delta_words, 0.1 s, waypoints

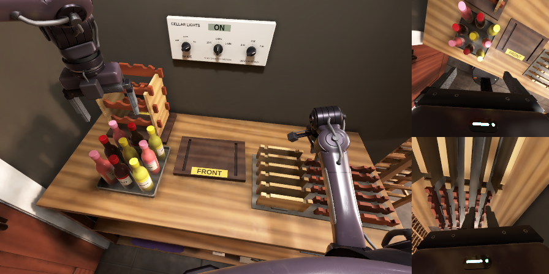R 402 577 396, 31 95 6, -9 -3 100, 24. L -241 333 358, 0 100 0, 98 0 21, 110. Base. Head -12 50. Camera 725, 0 77 64, 100 0 0

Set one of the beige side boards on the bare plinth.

R left 77 down 15 away 52 tipnear 2 cw 12 tipright 1 L right 0 tipaway 0 B500500500 E501500
